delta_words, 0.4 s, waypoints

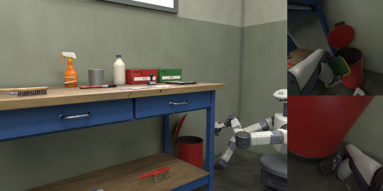R 580 981 2099, -24 94 25, -29 -31 90, 0, tips 21 44 81, 17 48 124, 6 44 75, -10 40 66, -22 39 60. L 603 547 1991, -21 86 47, 94 31 -16, 49, tips 16 -11 125, 21 -75 126, 4 -74 125, -13 -71 122, -28 -71 109. Base. Camera 1009, 0 11 99, 100 1 0

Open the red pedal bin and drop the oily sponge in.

R right 3 down 9 near 1 tipnear 1 tipright 1t500500499i499502501m500500500r500500500l500500500 L left 53 down 13 away 57 tipaway 0 close 16t499494500i500502500m500501500r500501500l500501500 B500500500
